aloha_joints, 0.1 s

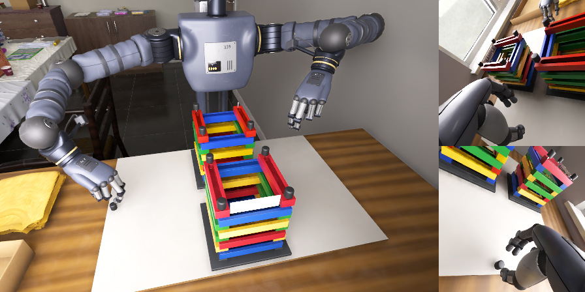R joints 78 65 -81 73 119 -68 -65, 566 -395 64, 0 0 -100, 43 90 0, 30, tips 15 24 124, 24 69 126, 6 69 126, -10 40 66, -21 39 60. L joints 109 51 -97 108 97 -57 12, 531 135 207, 0 -1 -100, -69 72 0, 41, tips 15 -19 124, 24 -74 125, 6 -75 125, -10 -41 66, -21 -39 59. Torso joints 646. Base. Camera 1057 -193 564, -78 15 -61, 20 98 0
[1.906, 0.890, -1.697, 1.879, 1.687, -0.997, 0.214, 0.43, 0.015, -0.019, 0.124, 0.024, -0.074, 0.125, 0.006, -0.075, 0.125, -0.010, -0.041, 0.066, -0.021, -0.039, 0.059, 1.370, 1.134, -1.419, 1.269, 2.076, -1.193, -1.129, 0.32, 0.015, 0.024, 0.124, 0.024, 0.069, 0.126, 0.006, 0.069, 0.126, -0.010, 0.040, 0.066, -0.021, 0.039, 0.060, 0.646, 0.000, 0.000, 0.000]

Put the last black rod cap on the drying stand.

[1.906, 0.890, -1.697, 1.878, 1.688, -0.998, 0.214, 0.43, 0.016, -0.019, 0.124, 0.024, -0.075, 0.125, 0.006, -0.075, 0.125, -0.010, -0.041, 0.065, -0.021, -0.039, 0.059, 1.353, 1.131, -1.419, 1.262, 2.073, -1.177, -1.142, 0.32, 0.015, 0.024, 0.125, 0.024, 0.070, 0.125, 0.006, 0.069, 0.126, -0.010, 0.041, 0.065, -0.021, 0.039, 0.059, 0.646, 0.000, 0.000, 0.000]
